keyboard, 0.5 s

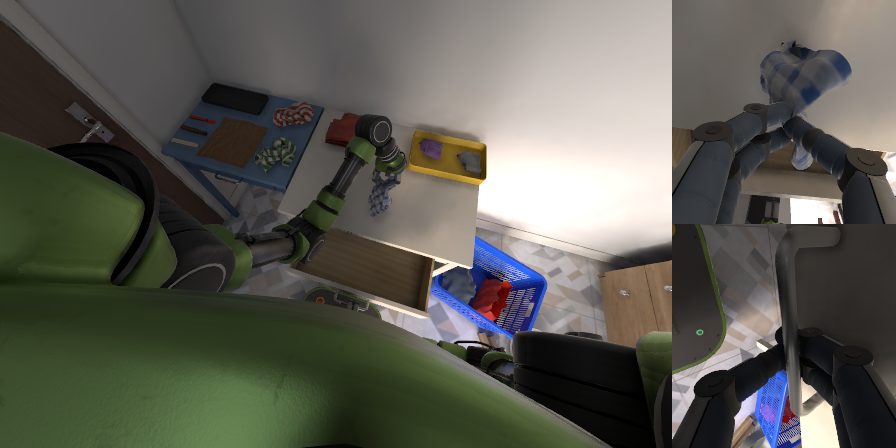R 62 931 49, 19 79 59, 24 -62 75, 0, tips 0 2 142, 12 2 146, -12 3 145. L 163 663 433, 0 100 0, 97 0 -26, 0, tips 0 9 145, 12 -3 146, -12 0 147. Base. Camera 1610, 0 92 39, 100 0 0

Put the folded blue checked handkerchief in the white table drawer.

L> r2 s38
